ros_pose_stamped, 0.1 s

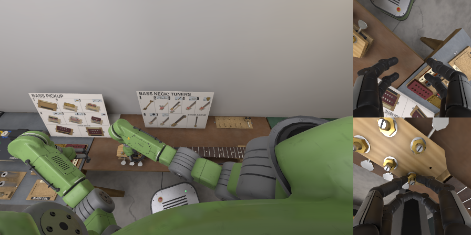R 359 126 64, -20 -6 -98, 32 -95 0, 14, tips 18 -14 146, 18 15 146, -18 6 142, -18 -5 142. L 386 412 134, 0 0 -100, -39 92 0, 55, tips 19 36 147, 18 -36 147, -18 -36 147, -18 35 147. Base. Head -16 57. Camera 100 -17 798, 52 -15 -84, -28 -96 0
right_pose: {position: {x: 0.3590, y: 0.1265, z: 0.0635}, orientation: {x: 0.982, y: 0.159, z: -0.105, w: 0.016}}
right_gripper: {position: 0.0135}
right_thumb: {thumb_x: 0.0179, thumb_y: -0.0145, thumb_z: 0.1461}
right_index: {index_x: 0.0184, index_y: 0.0150, index_z: 0.1458}
right_middle: {middle_x: -0.0184, middle_y: 0.0056, middle_z: 0.1421}
right_ring: {ring_x: -0.0184, ring_y: -0.0049, ring_z: 0.1424}
left_pose: {position: {x: 0.3858, y: 0.4117, z: 0.1342}, orientation: {x: 0.199, y: -0.980, z: 0.002, w: 0.001}}
left_gripper: {position: 0.0553}
left_thumb: {thumb_x: 0.0185, thumb_y: 0.0357, thumb_z: 0.1470}
left_index: {index_x: 0.0184, index_y: -0.0356, index_z: 0.1467}
left_middle: {middle_x: -0.0184, middle_y: -0.0358, middle_z: 0.1468}
left_ring: {ring_x: -0.0184, ring_y: 0.0353, ring_z: 0.1469}
base: {forward: 0.0000, left: 0.0000, turn_left: 0.000}
head: {pan: -0.279, tilt: 0.995}

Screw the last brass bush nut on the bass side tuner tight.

right_pose: {position: {x: 0.3590, y: 0.1342, z: 0.0634}, orientation: {x: 0.991, y: -0.088, z: -0.102, w: -0.008}}
right_gripper: {position: 0.0001}
right_thumb: {thumb_x: 0.0181, thumb_y: 0.0052, thumb_z: 0.1372}
right_index: {index_x: 0.0184, index_y: -0.0128, index_z: 0.1320}
right_middle: {middle_x: -0.0184, middle_y: -0.0110, middle_z: 0.1333}
right_ring: {ring_x: -0.0184, ring_y: 0.0120, ring_z: 0.1334}
left_pose: {position: {x: 0.3857, y: 0.4116, z: 0.1343}, orientation: {x: 0.199, y: -0.980, z: 0.002, w: 0.001}}
left_gripper: {position: 0.0551}
left_index: {index_x: 0.0184, index_y: -0.0352, index_z: 0.1463}
left_middle: {middle_x: -0.0184, middle_y: -0.0358, middle_z: 0.1469}
left_ring: {ring_x: -0.0184, ring_y: 0.0352, ring_z: 0.1470}
base: {forward: 0.0001, left: -0.0001, turn_left: 0.000}
